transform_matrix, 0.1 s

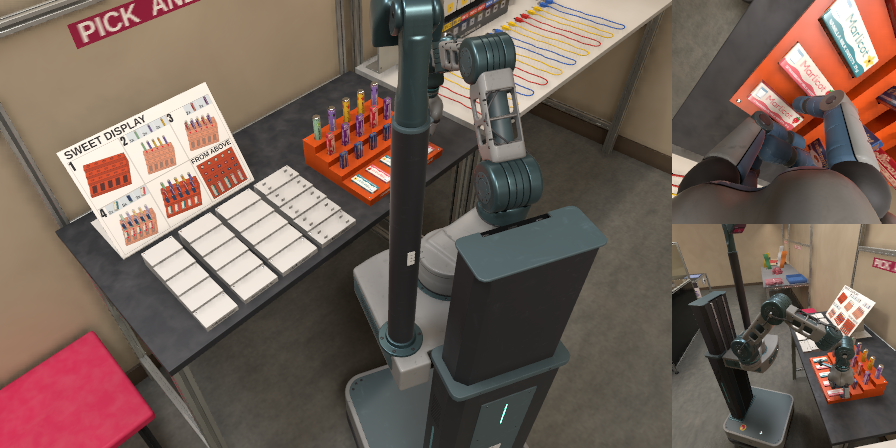R 564 -158 895, 6 9 -99, 90 43 9, 0, tips 0 23 127, 29 0 158, 0 -18 94, -28 0 158. Base. Camera -615 425 1875, 68 -18 -71, -31 -95 -6
matrix: -0.438 0.897 0.061 0.564 0.898 0.432 0.088 -0.158 0.053 0.093 -0.994 0.895; gripper: 0.000; thumb: 0.000 0.023 0.127; index: 0.029 0.000 0.158; middle: 0.000 -0.018 0.094; ring: -0.028 0.000 0.158
base: 0.000 0.000 0.000

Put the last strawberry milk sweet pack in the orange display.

matrix: -0.438 0.897 0.061 0.564 0.898 0.432 0.088 -0.158 0.053 0.093 -0.994 0.899; thumb: 0.000 0.028 0.121; index: 0.028 0.000 0.158; middle: 0.000 -0.023 0.094; ring: -0.029 0.000 0.158
